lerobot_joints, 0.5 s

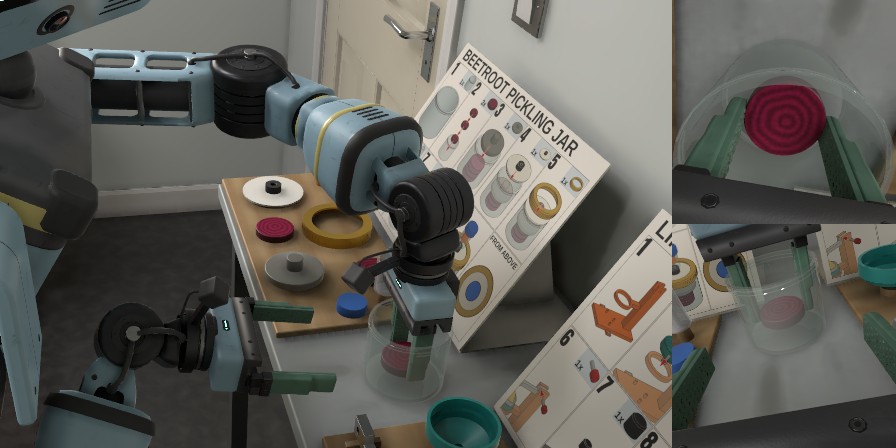R joints 31 9 -54 136 -54 -75 -135, 436 -65 66, 98 -2 -17, -2 -100 -1, 110. L joints 121 -3 -96 63 -85 85 -114, 557 -60 37, 0 0 -100, -1 100 0, 54. Torso joints 372. Base. Camera 228 -792 690, 25 82 -52, 97 -25 8
{"right_j1.pos": 31.2, "right_j2.pos": 9.2, "right_j3.pos": -53.9, "right_j4.pos": 136.1, "right_j5.pos": -54.2, "right_j6.pos": -74.6, "right_j7.pos": -135.1, "right_grip.pos": 100, "left_j1.pos": 121.4, "left_j2.pos": -2.8, "left_j3.pos": -96.5, "left_j4.pos": 62.7, "left_j5.pos": -85.3, "left_j6.pos": 84.8, "left_j7.pos": -114.5, "left_grip.pos": 49, "t1.pos": 372.1, "forward.pos": 0.0, "left.pos": 0.0, "turn_left.pos": 0.0}

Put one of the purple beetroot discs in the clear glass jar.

{"right_j1.pos": 31.2, "right_j2.pos": 9.2, "right_j3.pos": -53.9, "right_j4.pos": 136.1, "right_j5.pos": -54.2, "right_j6.pos": -74.6, "right_j7.pos": -135.1, "right_grip.pos": 100, "left_j1.pos": 120.0, "left_j2.pos": -2.9, "left_j3.pos": -97.2, "left_j4.pos": 62.5, "left_j5.pos": -86.3, "left_j6.pos": 83.5, "left_j7.pos": -114.5, "left_grip.pos": 47, "t1.pos": 372.1, "forward.pos": 0.0, "left.pos": 0.2, "turn_left.pos": 0.0}
